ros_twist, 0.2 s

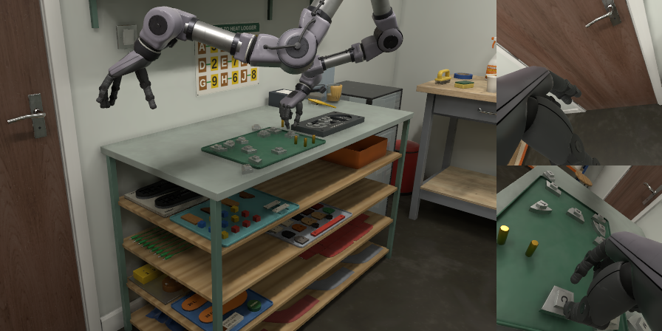R 261 -299 905, 3 5 -100, 69 73 6, 13, tips 15 27 124, 22 67 126, 5 43 74, -11 40 66, -27 38 59. L 593 425 1133, 0 0 -100, -100 0 0, 96, tips 15 12 123, 26 -105 124, 5 -106 125, -16 -106 122, -40 -102 103. Base. Camera 73 1468 1389, 19 -92 -35, -98 -20 1

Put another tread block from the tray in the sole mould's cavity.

right_twist: {linear: {x: 0.000, y: -0.009, z: -0.055}, angular: {x: 0.02, y: 0.04, z: 0.04}}
right_gripper: {position: 0.013}
right_thumb: {thumb_x: 0.000, thumb_y: 0.000, thumb_z: 0.000}
right_index: {index_x: 0.000, index_y: 0.000, index_z: 0.000}
right_middle: {middle_x: 0.000, middle_y: 0.000, middle_z: 0.000}
right_ring: {ring_x: 0.000, ring_y: 0.000, ring_z: 0.000}
right_little: {little_x: 0.000, little_y: 0.000, little_z: 0.000}
left_twist: {linear: {x: 0.000, y: 0.000, z: 0.000}, angular: {x: 0.00, y: 0.00, z: 0.00}}
left_gripper: {position: 0.096}
left_thumb: {thumb_x: 0.000, thumb_y: 0.000, thumb_z: 0.000}
left_index: {index_x: 0.000, index_y: 0.000, index_z: 0.000}
left_middle: {middle_x: 0.000, middle_y: 0.000, middle_z: 0.000}
left_ring: {ring_x: 0.000, ring_y: 0.000, ring_z: 0.000}
left_little: {little_x: 0.000, little_y: 0.000, little_z: 0.000}
cmd_vel: {linear: {x: 0.000, y: 0.000}, angular: {z: 0.00}}
